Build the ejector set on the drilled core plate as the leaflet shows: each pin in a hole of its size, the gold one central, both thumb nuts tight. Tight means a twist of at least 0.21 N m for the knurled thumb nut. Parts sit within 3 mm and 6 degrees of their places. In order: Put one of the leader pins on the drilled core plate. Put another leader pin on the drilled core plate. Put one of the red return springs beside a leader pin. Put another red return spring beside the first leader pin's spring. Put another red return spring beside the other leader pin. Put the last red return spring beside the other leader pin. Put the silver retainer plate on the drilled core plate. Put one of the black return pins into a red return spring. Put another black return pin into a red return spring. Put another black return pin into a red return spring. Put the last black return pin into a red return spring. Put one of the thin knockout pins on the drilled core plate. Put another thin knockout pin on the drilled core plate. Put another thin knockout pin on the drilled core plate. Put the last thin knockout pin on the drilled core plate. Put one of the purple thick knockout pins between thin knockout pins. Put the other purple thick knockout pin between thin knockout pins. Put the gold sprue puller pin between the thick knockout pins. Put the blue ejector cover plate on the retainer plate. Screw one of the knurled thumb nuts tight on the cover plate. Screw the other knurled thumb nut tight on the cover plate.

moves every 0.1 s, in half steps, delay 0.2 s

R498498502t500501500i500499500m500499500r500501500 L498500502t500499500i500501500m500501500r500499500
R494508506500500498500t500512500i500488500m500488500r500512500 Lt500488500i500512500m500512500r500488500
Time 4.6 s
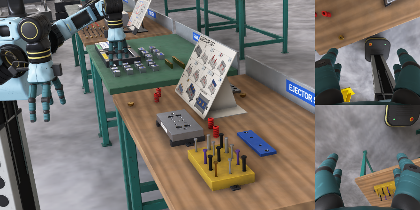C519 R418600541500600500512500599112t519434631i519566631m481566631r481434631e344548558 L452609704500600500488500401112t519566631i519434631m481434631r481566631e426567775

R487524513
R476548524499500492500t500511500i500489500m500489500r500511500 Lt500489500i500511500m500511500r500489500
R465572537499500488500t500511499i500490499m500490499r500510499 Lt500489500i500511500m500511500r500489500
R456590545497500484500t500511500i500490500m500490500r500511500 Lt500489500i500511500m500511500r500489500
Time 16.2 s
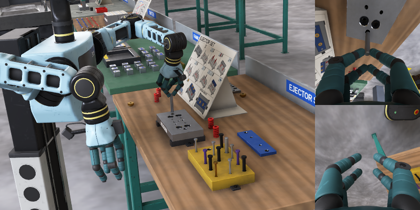C519 R465624490514599499511500599022t519481631i519519631m481519631r481480631e383554500 L500639678483594530413500450006t519511630i519488630m481494628r481506628e467581725

L498504500
L498504500
L498504500
L498506500
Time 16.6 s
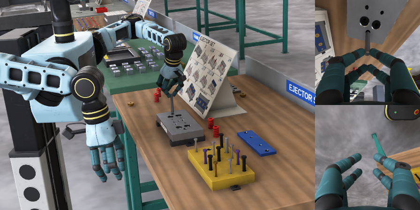C519 R465624490514599499511500599022t519481631i519519631m481519631r481480631e383554500 L500640678484594530413501450006t519511630i519488630m481494628r481506628e467581725

L498506500
L498508502
L498508502
L498510502
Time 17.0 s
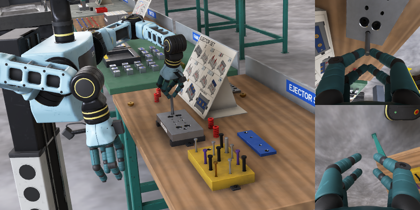C519 R465624490514599499511500599022t519481631i519519631m481519631r481480631e383554500 L500641678484594531413501450006t519511630i519488630m481494628r481506628e467581725

L498510500
L498512500
L498510500
L498510500
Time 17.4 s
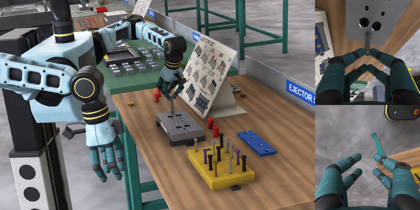C519 R465624490514599499511500599022t519481631i519519631m481519631r481480631e383554500 L500643678484594531413501450006t519511630i519488630m481494628r481506628e468581725

L498510502
L498510502
L498508502
hold
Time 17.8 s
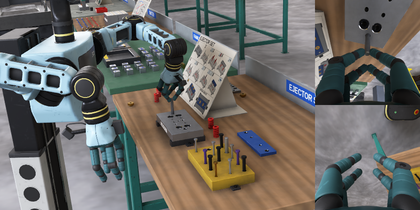C519 R465624490514599499511500599022t519481631i519519631m481519631r481480631e383554500 L500645678484594531413501450006t519511630i519488630m481494628r481506628e468582725

L498502500
hold
hold
hold
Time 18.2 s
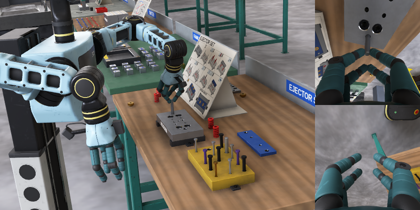C519 R465624490514599499511500599022t519481631i519519631m481519631r481480631e383554500 L500646678484594531413501450006t519511630i519488630m481494628r481506628e468582725

Lt500495498i500508497m500504498r500496498
Lt500499500i500499500m500501500r500501500
Lt500502500i500498500m500498500r500502500
Lt500503500i500497500m500497500r500503500
Lm500497500
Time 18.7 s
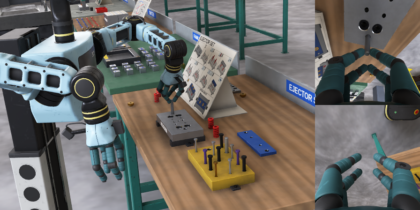C519 R465624490514599499511500599022t519481631i519519631m481519631r481480631e383554500 L500646678484594530413501450008t519511631i519486631m481494628r481507628e468582725

Lt500502500
Lt500502500m500496501r500504501
Lm500495502r500505502
Lm500495502r500505502
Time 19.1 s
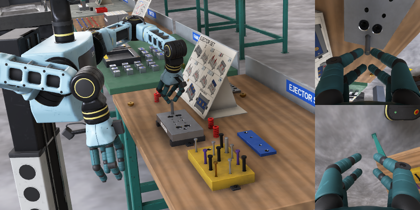C519 R465624490514599499511500599022t519481631i519519631m481519631r481480631e383554500 L500645678484594530413501450014t519514631i519484631m481490629r481510628e468582725

Lt500501501m500496502r500504502
L498490500500498500500t500502500i500498500m500496501r500504501
L498472496500496500500t500502500
L506458478500486500500
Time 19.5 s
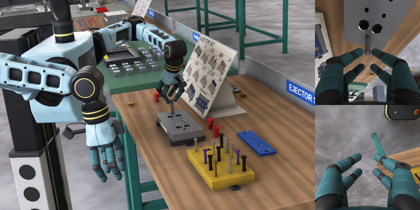C519 R465624490514599499511500599022t519481631i519519631m481519631r481480631e383554500 L500645678484594530413501450015t519516631i519484631m481485631r481515631e468582725

L521454448500470500500
L537460411500450500500m500499500r500501500e576470441
L550472380500432500500e595472417
L556482361500416500500e596478403
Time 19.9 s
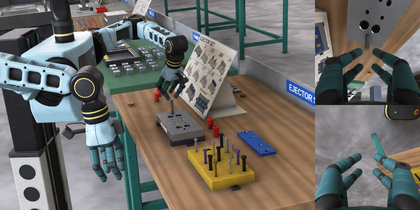C519 R464624490514599499511500599022t519481631i519519631m481519631r481480631e383554500 L502639674481594529419501442019t519517631i519482631m481483631r481517631e474579720

L558490355500406500500e586490400
L556496355498402500500e574494399
L556498359498400498500e559500407
L558500361498400498500
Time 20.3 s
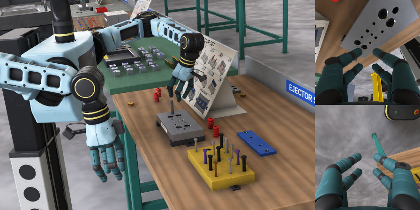C519 R465624490514599499511500599022t519481631i519519631m481519631r481480631e383554501 L511636651469593518453501412019t519517631i519482631m481482631r481518631e489577704

L558500363498400498500
L560500363498398498500
L564500362498398496500
L566502360498398496500
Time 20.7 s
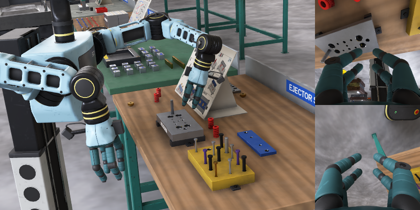C519 R465624490514599499511500599022t519481631i519519631m481519631r481480631e383553501 L522636625465594497514502401019t519518631i519482631m481482631r481518631e497577689

L571504354498400496500
L570512356496406496500
L570520362496416496500
L557530385498432496500
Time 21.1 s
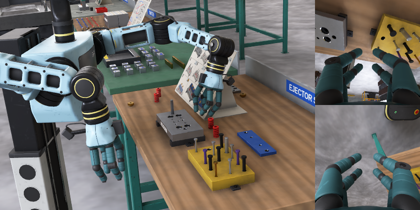C519 R464624490514599499511500599022t519481631i519519631m481519631r481480631e383553501 L532637604471594481559502419019t519518631i519482631m481482631r481518631e501579672

L542538422498450496500
L524536456498470496500
hold
hold
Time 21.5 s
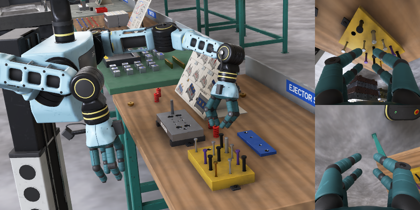C519 R465624489514599499511500599022t519481631i519519631m481519631r481480631e383553501 L541641586480594472584502446019t519518631i519482631m481482631r481518631e501583658

hold
hold
L498500502
L498500502
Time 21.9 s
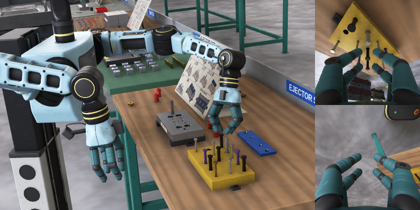C519 R465624490514599499511500599022t519481631i519519631m481519631r481480631e383553501 L542644585482594471586500449019t519518631i519482631m481482631r481518631e501583657

L498508502
L500516504
L500528504
L500534504
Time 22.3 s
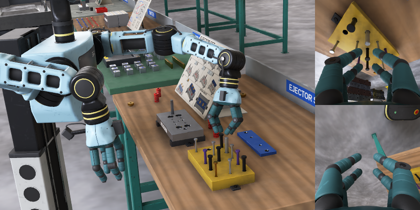C519 R464624490514599499511500599022t519481631i519519631m481519631r481480631e383553501 L542645585483594471586500449019t519518631i519482631m481482631r481518631e501584657

L498534502
L498526502
L498516502
hold
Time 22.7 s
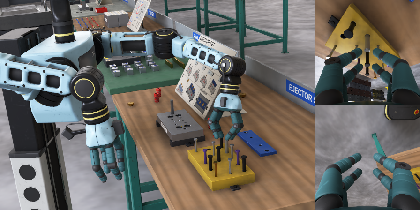C519 R465624489514599499511500599022t519481631i519519631m481519631r481480631e383553501 L543651585482594471586500449019t519518631i519482631m481482631r481518631e500587657

hold
L498500502t500496500i500504500m500505500r500496500
hold
Lt500496500i500504500m500505500r500496500
Lt500500501i500501500m500501500r500499500
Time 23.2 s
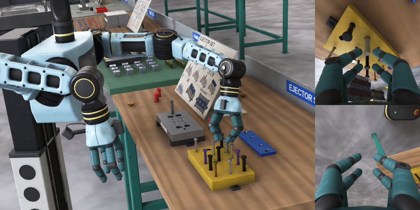C519 R465624489514599499511500599022t519481631i519519631m481519631r481480631e383553501 L543651585483594471586500449014t519515631i519485631m481485631r481515631e500587656

Lt500497499i500505498m500506498r500494498
Lt500498500i500502500m500501500r500498500
Lt500496498i500505498m500506498r500495498
Lt500493497i500511496m500510496r500491496
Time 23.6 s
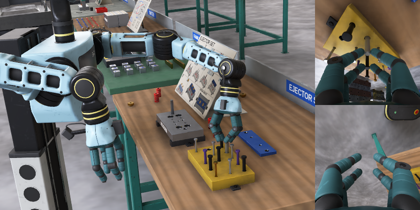C519 R465624489514599499511500599022t519481631i519519631m481519631r481480631e383553501 L543651585483594471586500449009t519513631i519487631m481489630r481511630e500587656

Lt500490496i500515494m500514494r500487494
Li500515494
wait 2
L498480502
L498460504
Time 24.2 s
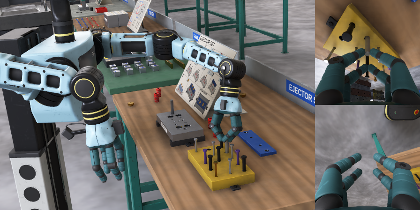C519 R465624489514599499511500599022t519481631i519519631m481519631r481480631e383553501 L543651585483594471586500449006t519511630i519489630m481495628r481507628e500587656

L495440506
L487432509
L461432524500504500500e501452550
L431440544500510500500e498446582
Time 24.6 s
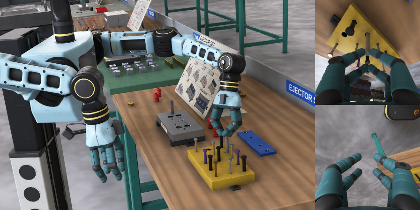C519 R465624489514599499511500599022t519481631i519519631m481519631r481480631e383553501 L542644585483594471586500449006t519511630i519489630m481495628r481507628e501584658

L401454569500514502500e493452612
L381466587500518502500
L381476607500520502500
L391480624500522502500
